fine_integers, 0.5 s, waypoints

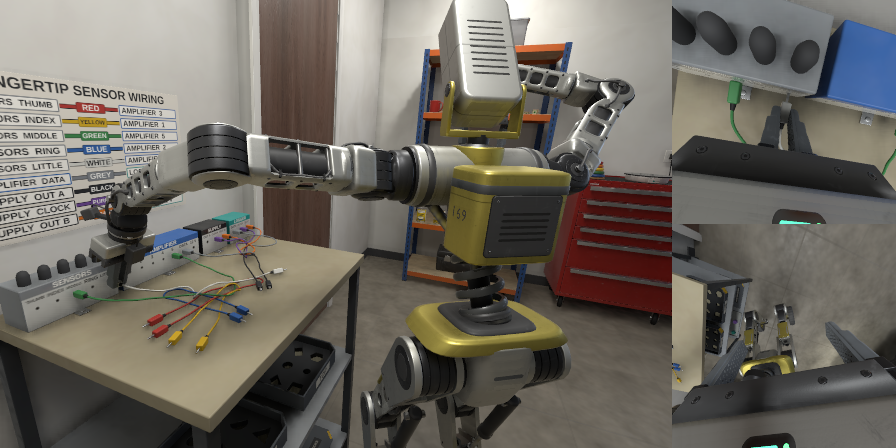R 290 -180 352, 0 0 -100, 0 -100 0, 110. L 167 755 51, 21 32 -92, 84 -55 0, 12. Base. Camera -596 425 388, 94 -20 -27, -20 -98 4
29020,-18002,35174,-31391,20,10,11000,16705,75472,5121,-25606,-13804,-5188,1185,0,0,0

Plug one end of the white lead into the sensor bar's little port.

29021,-18002,35174,-31391,20,10,11000,17393,76559,5088,-25594,-13806,-5196,25,0,1,0
